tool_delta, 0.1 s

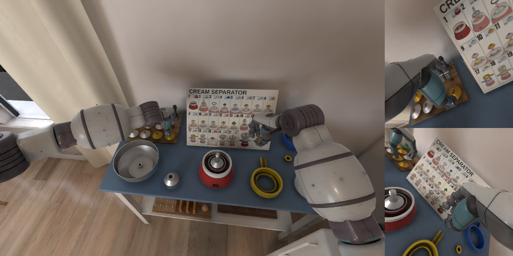R 237 623 461, 0 100 0, -24 0 97, 26, tips 21 35 153, 34 82 154, 9 81 154. L -156 711 611, 0 100 2, -8 2 -100, 59, tips 21 -18 153, 34 -98 155, 9 -98 154. Base. Camera 810, -4 76 65, 100 6 0

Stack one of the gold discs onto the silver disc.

R500500501500500500501t500500499i500501500m500501500 L489492522500500498501t500500500i500500500m500500501 B500500500
